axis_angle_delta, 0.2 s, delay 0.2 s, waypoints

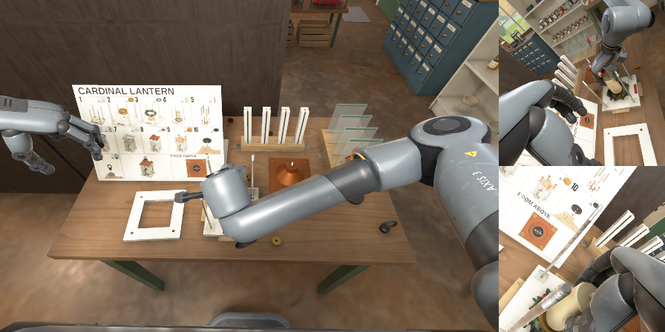R 439 58 959, 1 0 -100, 100 -5 1, 36, tips 17 19 123, 26 71 125, 6 72 125, -14 42 57. L 385 331 1168, 0 -1 -100, -50 86 -1, 64, tips 17 -6 124, 27 -87 125, 6 -87 125, -13 -40 67. Base. Head 1 53. Camera 124 1 1497, 60 1 -80, 2 -100 0

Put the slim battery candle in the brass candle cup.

right position: 0.0 0.0 -0.5; rotation: -0.66 0.75 -0.01 0.6; gripper: 2.2; thumb: 0.1 1.2 -0.2; index: 0.0 -0.6 -0.2; middle: 0.0 -0.6 -0.1; ring: 0.0 0.0 0.0
left position: 0.0 0.0 0.0; thumb: 0.0 -0.1 0.0; index: 0.0 0.0 0.0; middle: 0.0 0.0 0.0; ring: 0.0 0.0 0.0
base: 0.0 0.0 0.0
